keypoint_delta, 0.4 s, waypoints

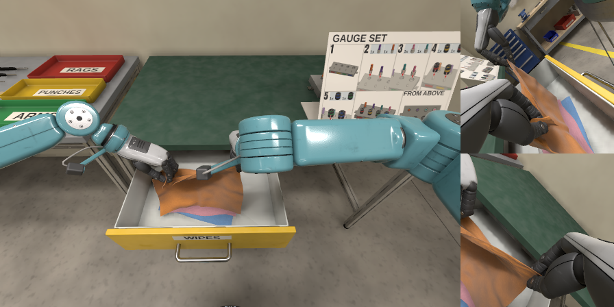R 20 375 287, 0 100 4, -9 -4 99, 0, tips 14 44 123, 23 51 126, 5 45 124. L -174 432 292, 10 99 0, -99 10 -1, 0, tips 16 -45 123, 17 -58 126, 5 -53 124. Base. Head 0 49. Camera 1310, 0 75 66, 100 0 0

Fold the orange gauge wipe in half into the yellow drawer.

R501519515499500503499500503t505524487i496479489m500492495 L499521518499500499499500500t503478489i503521492m500506497
